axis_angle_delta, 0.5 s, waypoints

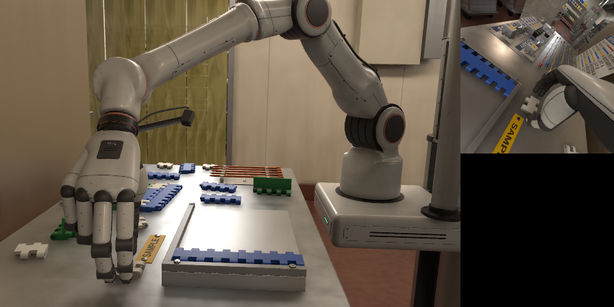R 565 481 31, -1 0 -100, -7 100 0, 64, tips 21 24 177, 34 109 178, 9 109 178, -14 57 94, -30 55 85. Base. Camera 379 1085 315, 4 -98 -19, -100 -5 2

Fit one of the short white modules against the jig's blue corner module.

position: 0.0 -0.1 -1.2; rotation: 0.31 -0.22 -0.92 0.3; gripper: 5.8; thumb: 0.0 0.6 0.0; index: 0.0 -0.5 0.0; middle: 0.0 -0.5 0.0; ring: 0.0 0.0 0.0; little: 0.0 0.1 0.0
